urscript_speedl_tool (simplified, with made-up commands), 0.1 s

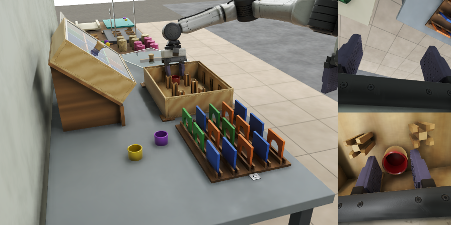R 15 478 1278, 7 97 -25, -96 0 -28, 48. L 336 248 535, 0 100 0, -52 0 85, 94. Base. Camera 1330, -1 46 89, 100 2 0

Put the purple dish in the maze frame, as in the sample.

right: speedl(in_tool([0.129, 0.031, -0.166, -0.14, -0.20, 0.56]), a=5)
right: rq_move(125)
left: speedl(in_tool([0.000, 0.000, 0.000, 0.00, 0.00, 0.00]), a=5)
left: rq_move(0)
set_base([0.000, 0.000, 0.00])
